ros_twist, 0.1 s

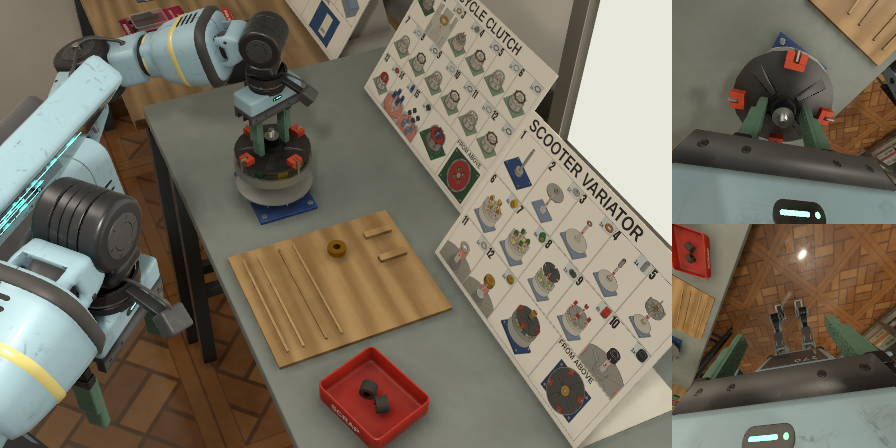R 365 -20 1204, 0 0 -100, 0 -100 0, 110. L 232 639 960, 0 0 -100, -45 -89 0, 46. Base. Camera 750 -457 1946, -24 67 -70, 94 34 0

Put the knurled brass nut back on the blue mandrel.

right_twist: {linear: {x: 0.000, y: 0.000, z: 0.000}, angular: {x: 0.00, y: 0.00, z: 0.00}}
right_gripper: {position: 0.110}
left_twist: {linear: {x: -0.001, y: 0.000, z: 0.045}, angular: {x: 0.00, y: 0.00, z: 0.00}}
left_gripper: {position: 0.046}
cmd_vel: {linear: {x: 0.000, y: 0.000}, angular: {z: 0.00}}
